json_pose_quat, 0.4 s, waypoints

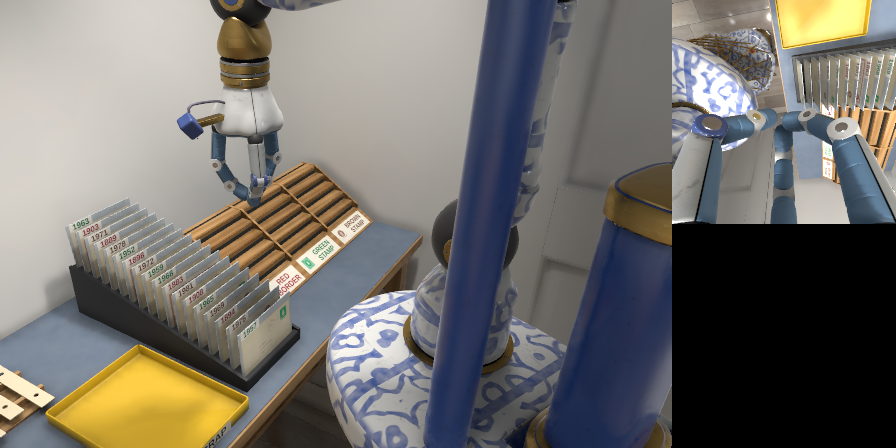R 269 220 378, 0 0 -100, 97 -26 0, 5, tips 0 -16 144, 7 3 142, -7 3 142. Base. Camera -348 544 704, 70 -53 -47, -59 -80 3
{"arm": {"position": [0.269, 0.220, 0.378], "rotation": [0.000, 0.793, 0.609, 0.000], "gripper": 0.005, "thumb": [0.000, -0.016, 0.144], "index": [0.007, 0.003, 0.142], "middle": [-0.007, 0.003, 0.142]}, "base": [0.000, 0.000, 0.000]}

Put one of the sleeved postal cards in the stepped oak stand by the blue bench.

{"arm": {"gripper": 0.017, "thumb": [0.000, -0.017, 0.147], "index": [0.015, 0.008, 0.147], "middle": [-0.015, 0.008, 0.147]}, "base": [0.041, -0.043, 0.123]}
